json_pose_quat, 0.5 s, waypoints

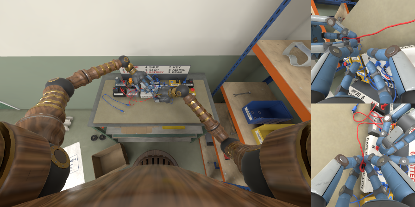R 603 0 162, 34 58 -74, 87 -49 2, 7, tips 0 -13 180, 13 0 180, 1 14 181, -13 0 181. L 664 50 182, -33 -63 -70, -39 77 -50, 34, tips 0 27 179, 27 0 179, 0 -27 179, -26 0 179. Base. Head 0 60. Camera 104 0 921, 50 0 -87, 0 -100 0
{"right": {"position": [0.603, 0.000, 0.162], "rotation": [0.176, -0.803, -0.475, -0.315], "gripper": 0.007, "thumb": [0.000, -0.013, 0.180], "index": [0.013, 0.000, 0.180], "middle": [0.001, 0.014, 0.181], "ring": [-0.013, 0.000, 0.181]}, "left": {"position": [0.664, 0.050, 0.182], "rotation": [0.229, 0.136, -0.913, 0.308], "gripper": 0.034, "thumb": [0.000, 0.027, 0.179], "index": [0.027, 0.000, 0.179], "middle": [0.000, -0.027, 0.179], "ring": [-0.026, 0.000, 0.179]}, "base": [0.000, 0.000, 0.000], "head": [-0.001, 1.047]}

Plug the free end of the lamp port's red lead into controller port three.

{"right": {"position": [0.708, 0.008, 0.182], "rotation": [0.066, -0.886, -0.436, -0.145], "gripper": 0.000, "thumb": [0.000, 0.011, 0.163], "index": [-0.022, 0.000, 0.154], "middle": [0.000, -0.024, 0.153], "ring": [0.023, 0.000, 0.154]}, "left": {"position": [0.626, 0.189, 0.171], "rotation": [0.084, 0.196, -0.972, 0.100], "gripper": 0.035, "thumb": [0.000, 0.026, 0.179], "ring": [-0.027, 0.000, 0.179]}, "head": [0.001, 1.048]}
